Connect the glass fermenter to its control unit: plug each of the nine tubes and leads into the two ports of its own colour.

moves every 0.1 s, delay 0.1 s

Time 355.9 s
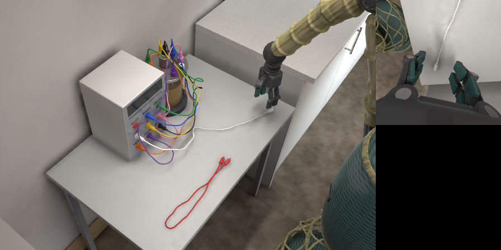C550 R585795536502600497449503586067e625639482

R508530504e488509525
R502528501502500500500e486510522
R500520500e488508514
R500510499e492505508
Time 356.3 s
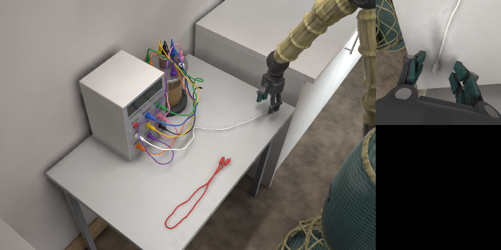C550 R588806538501600500449500586067e622642492

R500506499e496503504
Re499501502
hold
hold
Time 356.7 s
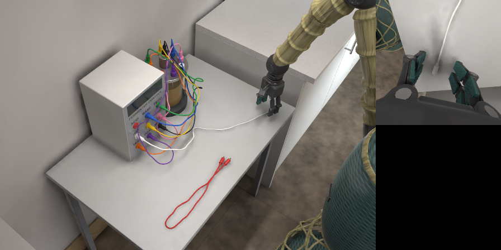C550 R588809538501600500449500586067e620644494

hold
R500500500500500500460
R500502500500500500460
R500504500500500500463
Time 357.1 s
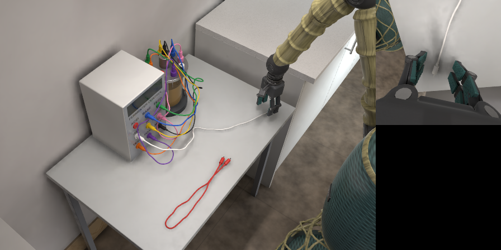C550 R588809538501600500449500586053e620644494

R500506500
R501506500
R501505499
R500505499
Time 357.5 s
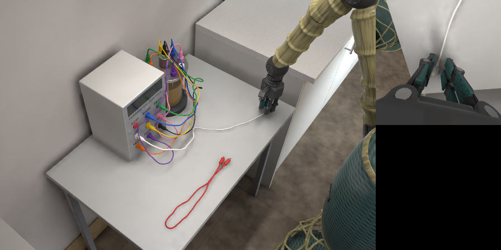C550 R588811538501600500449500586025e618645496

R500505500
R500505500
R500505500500501501500
R500506500
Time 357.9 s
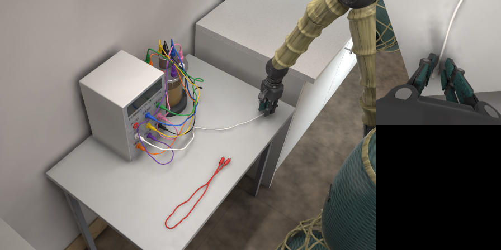C550 R588814538501600500449500586025e617646498

R501506500
R500505499
R500505499
R500505500
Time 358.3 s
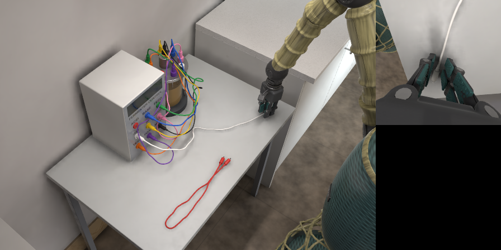C550 R588816538500600500449500586025e616647501

R500504500
hold
R500500500
hold
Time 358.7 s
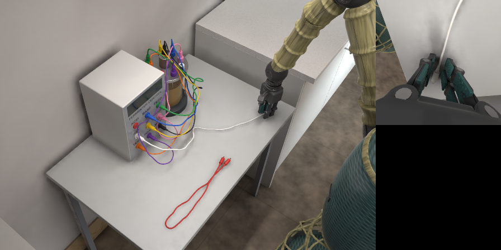C550 R588817538500600500449500586025e615648502

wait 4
R500500499500500500475
hold
hold
R500500500
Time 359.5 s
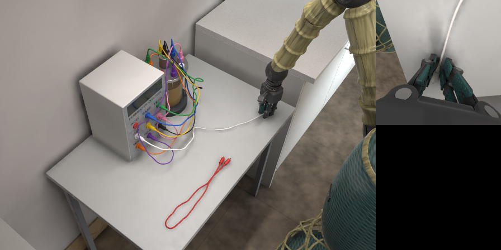C550 R588817538500600500449500586013e615648502

hold
hold
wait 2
R499489499499499500500
R496476499498499501500
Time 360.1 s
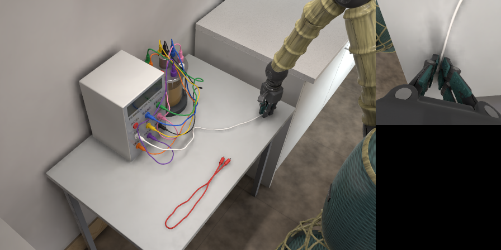C550 R588817538500600500449500586012e615648502

R489465500494498503500
R480459502490496506500
R469457505484495508500
R461457507480495510500e550502548
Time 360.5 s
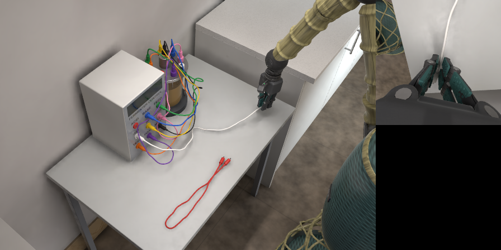C550 R583804538496600492446504584012e628642500

R456458508479496511500e544510556
R454458508479497512500e537517557
R453459508481500514500e533521554
R451460509482503516500
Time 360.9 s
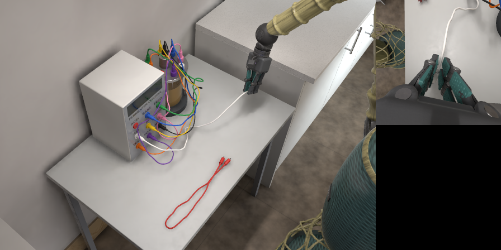C550 R565785542482591463439519577012e646645520

R451462510483504518500
R451463511484506519500
R451463511485508521500
R452464510486510524500
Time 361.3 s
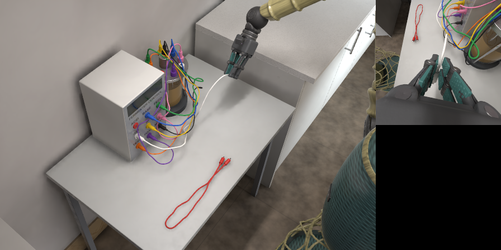C550 R544768546459573445438523575012e658656540

R454466510487512528500e529542548
R456470510489514531500e524544545
R455476506491515532500e518553548
R455482503492515530500e511567553
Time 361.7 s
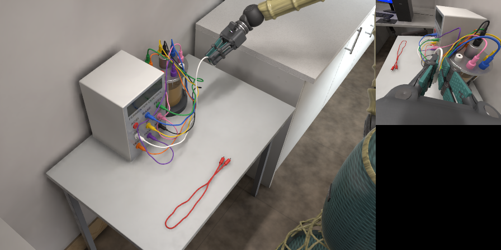C550 R524753551428540443443513581012e668672559

R457491501494512525500e500571549
R461498498496509519500e487559536
R470500494498506512500e484542523
R480501492499503505500e487523512
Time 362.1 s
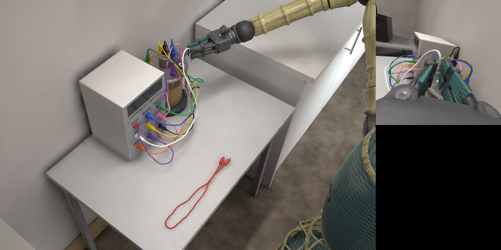C550 R505748551411505454454500589012e666697577

R490501493
R494501495
hold
hold
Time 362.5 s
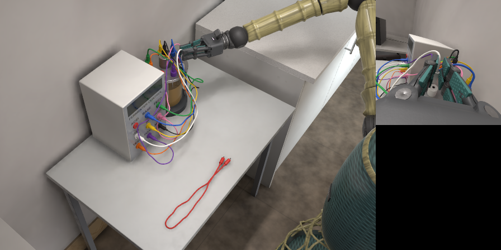C550 R499748549410500457457499590012e662702580

hold
hold
hold
R499500500
R498500501499500500500
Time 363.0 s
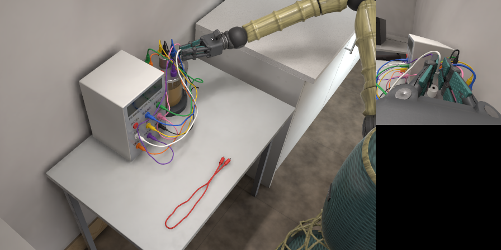C550 R499749549410500457457499590012e662702580

R497501502
R498502502
R499503501
R500504500
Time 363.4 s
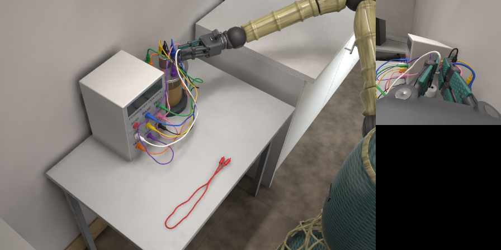C550 R498749550410500457457500590012e661703580

R500505500
R500505499
R500505499
R500505499
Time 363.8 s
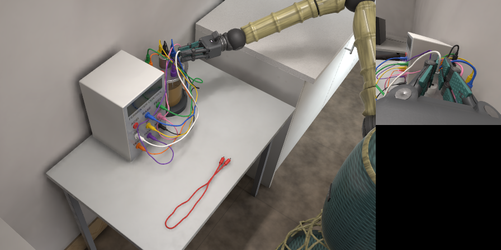C550 R498752550410500457457500590012e660704581

R500504499
R500503499500500499500
hold
hold
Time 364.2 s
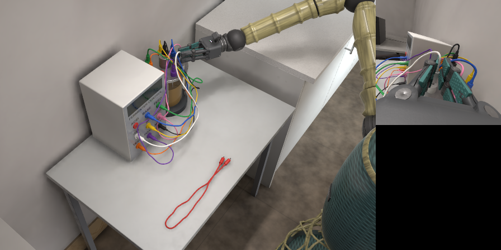C550 R498752550410500457457500590012e660705581

R500505499
R500507499
R500509499
R500511499
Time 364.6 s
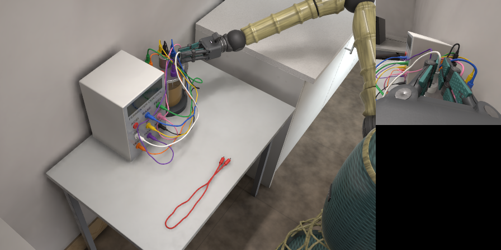C550 R498753550410499457457499590012e660705582

R499512499
R499514499
R499516499
R499518500
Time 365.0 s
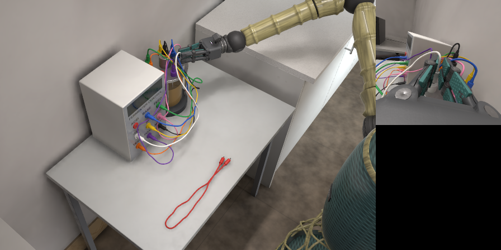C550 R498753550410498457457499590012e660707582

R499520500
R499522500
hold
hold
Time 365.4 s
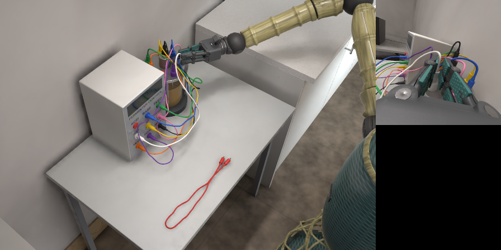C550 R498754550410497457457499590012e660708583

hold
R499511499
R499504499
R499501499
R499498499501500497514
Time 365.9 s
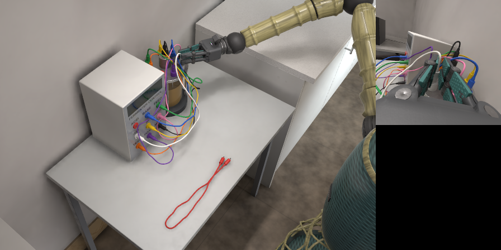C550 R498754550410498457457500590012e660708583

hold
hold
hold
hold
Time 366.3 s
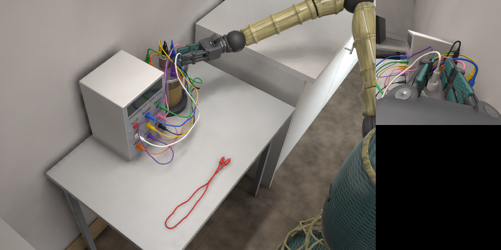C550 R498754550410500457457500590027e660706582

hold
R510499504
R521498509
R529497513
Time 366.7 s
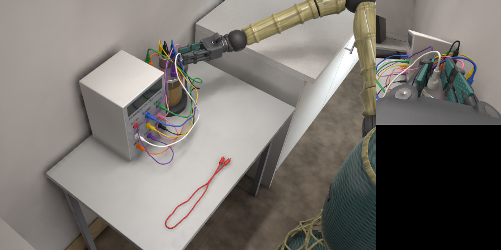C550 R501754551410501457457500590027e662705582

R531497513500499500540e530497499
R525498504501498499500
R516499491502496497500
R506503474504493495500
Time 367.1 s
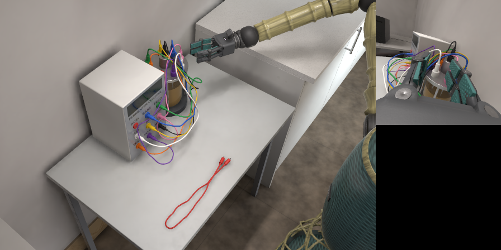C550 R512753555411502455455500589060e674705582

R501507461506490493500
R504511451508487487500e479463479
R511514445510486483500e481463476
R516515445512485481500e479455467
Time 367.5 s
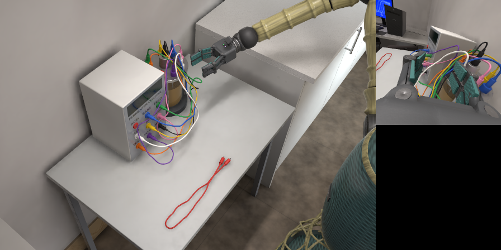C550 R515757537421520443441500581067e668692575

R518517446514485479500e473448458
R516518447517486478500e467446451
R515518447519486480500e463450448
R514520447520486481500e461455444
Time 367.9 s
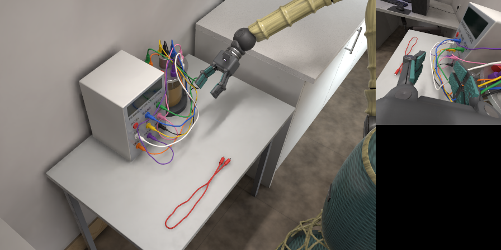C550 R522765514445554437426504568067e658672559

R514522449521487482500e460461442
R515523449522488483500e462468443
R516524450523489485500e463474445
R515528452523490487500e462480446
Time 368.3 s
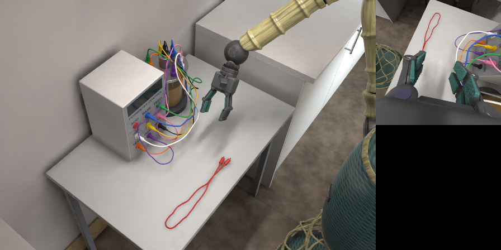C550 R528774492474583452416505554067e641655535

R514532454522491489500e459486447
R511538459521492492500e456493451
R509543465518494494500e454501456
R505545475512496497500e457507463
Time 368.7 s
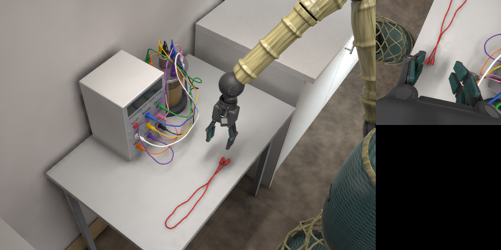C550 R533790473492598480410502544067e622649512

R501541485506498499500e463510472
R500530494
R500519498500500500500
R500510500500500500500
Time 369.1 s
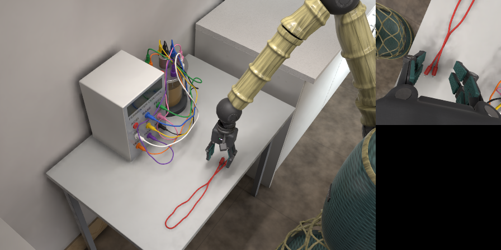C550 R534806467495599488409500542067e606652500

R500505500
R500502499
hold
hold
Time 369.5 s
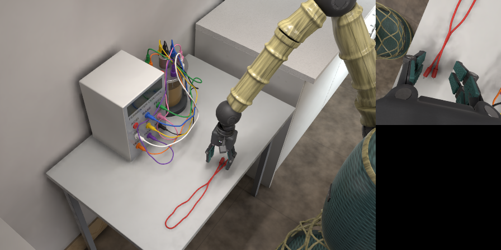C550 R534808467495599488409500542067e603654499

R497503499498500495460
R495506498495500490460
R493509498494500487460
R494509497494500488461
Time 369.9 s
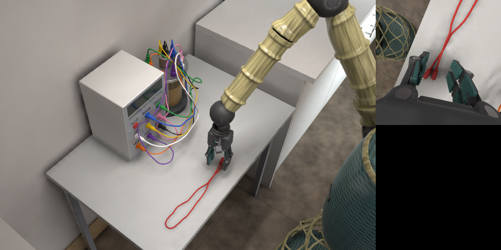C550 R532810467504599484410511542041e600657504

R497509496497500493500e485518515
R500511497499500498500e490510506
R502510497
R501508498
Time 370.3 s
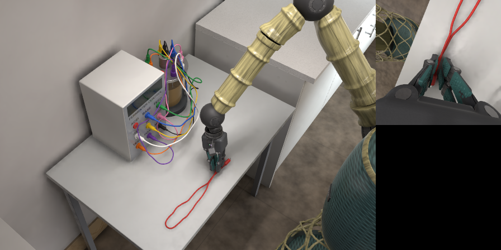C550 R531814465513597479411521541014e593665510

R501506499
R501505499
R501503499
hold
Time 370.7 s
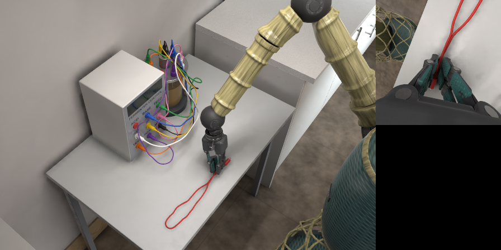C550 R532816465513597479411521541014e592666509

hold
R501502499500500500486
hold
hold
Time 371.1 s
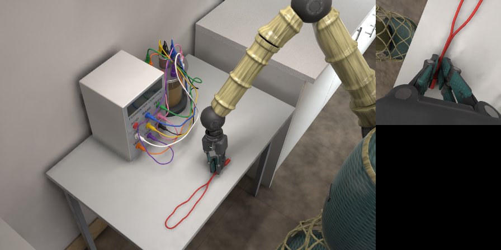C550 R532816465513597480411520541008e591666509

hold
hold
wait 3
R498496502
R495492503
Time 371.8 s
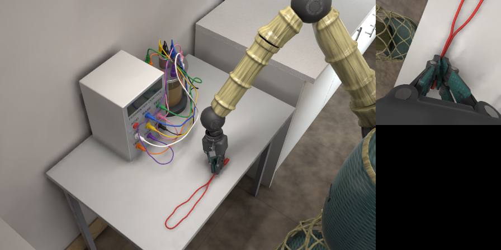C550 R532816464513597480411521541006e591666509

R490493506
R485496509
R482499510
R483502509e493510507
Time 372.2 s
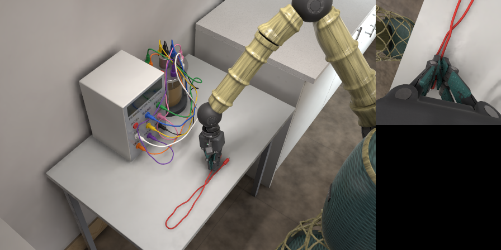C550 R528814467513597480411521541006e592666510

R488504507
R493506504500500500513
R498504501
hold
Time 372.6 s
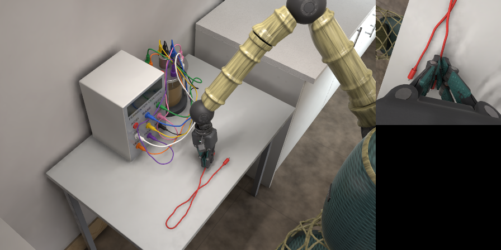C550 R522816470514597479411521541006e589670512

hold
R500499500
R499493501
R499488502501500501540
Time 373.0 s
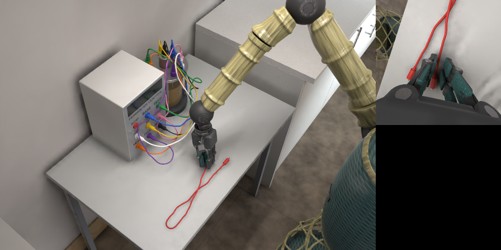C550 R522816470514597479411521541019e589670512

R501488502505499502540
R502492501510499503540
R503493500513499504533
R504493500513499505500
